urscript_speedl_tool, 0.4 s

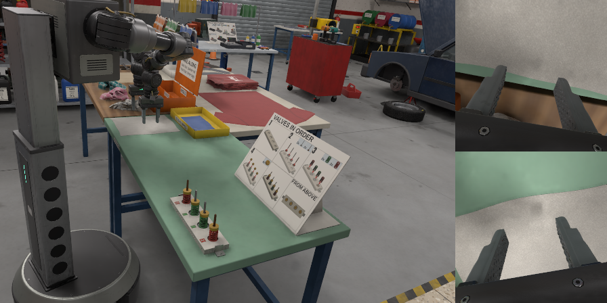R -312 635 1692, 0 100 0, -89 0 -46, 56. L -404 633 1871, 0 100 0, -89 0 -46, 56. Base. Camera 697, 4 41 91, 99 -11 0

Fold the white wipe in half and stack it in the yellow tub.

speedl(in_tool([0.000, 0.001, 0.026, 0.00, 0.00, 0.00]), a=5) # right
rq_move(125) # right
speedl(in_tool([0.000, 0.000, 0.024, 0.00, 0.00, 0.00]), a=5) # left
rq_move(125) # left
set_base([0.000, 0.000, 0.000])
